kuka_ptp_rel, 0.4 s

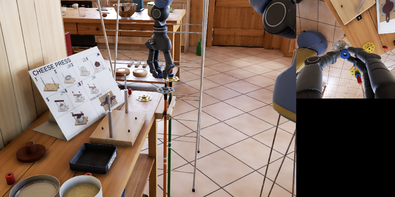R joints 16 121 -27 135 -64 15 -157, 392 -591 181, -1 0 -100, 25 -97 0, 17, tips 0 -25 176, 15 14 178, -15 15 178. Torso joints 638. Base. Camera 1031 536 630, -42 -81 -40, -89 46 -1

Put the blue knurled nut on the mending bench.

PTP_REL {A1 -7.29, A2 -5.73, A3 2.09, A4 -7.89, A5 -0.22, A6 -4.13, A7 3.04}
GRIP(1.7)
SET_thumb({thumb_x 0.0, thumb_y 2.1, thumb_z 0.1})
SET_index({index_x 0.0, index_y -2.1, index_z -0.2})
SET_middle({middle_x 0.0, middle_y -1.0, middle_z -0.2})
